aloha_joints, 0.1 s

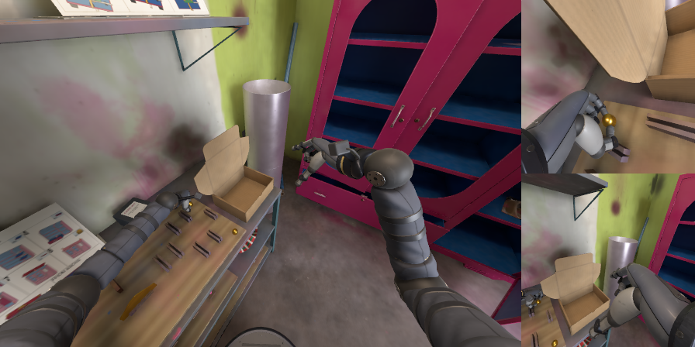R joints 34 24 -15 130 -141 83 -131, 520 -93 1253, 24 58 -78, 95 2 31, 71, tips 15 -13 123, 16 104 124, 7 43 74, -10 40 66, -22 39 60. L joints 28 36 -33 74 20 -49 41, 633 356 890, 8 -1 -100, -96 -26 -8, 10, tips 18 -29 106, 18 -63 108, 7 -45 63, -10 -43 56, -22 -41 51. Torso joints 853. Base. Camera 134 2 1570, 73 2 -68, 3 -100 0
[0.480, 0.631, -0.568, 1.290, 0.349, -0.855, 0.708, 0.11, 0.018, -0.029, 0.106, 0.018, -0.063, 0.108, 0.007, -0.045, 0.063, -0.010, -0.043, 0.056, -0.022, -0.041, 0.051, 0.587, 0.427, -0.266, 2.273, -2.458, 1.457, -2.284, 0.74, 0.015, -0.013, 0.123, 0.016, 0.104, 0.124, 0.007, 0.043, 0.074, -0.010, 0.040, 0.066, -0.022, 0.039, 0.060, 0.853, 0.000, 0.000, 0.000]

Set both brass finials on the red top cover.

[0.324, 0.673, -0.499, 1.514, 0.163, -0.882, 0.945, 0.00, 0.018, -0.035, 0.104, 0.019, -0.055, 0.104, 0.007, -0.045, 0.063, -0.010, -0.043, 0.056, -0.021, -0.041, 0.051, 0.586, 0.428, -0.265, 2.274, -2.458, 1.456, -2.284, 0.74, 0.015, -0.013, 0.123, 0.015, 0.105, 0.124, 0.007, 0.044, 0.073, -0.010, 0.040, 0.066, -0.021, 0.039, 0.060, 0.854, 0.000, 0.000, 0.000]
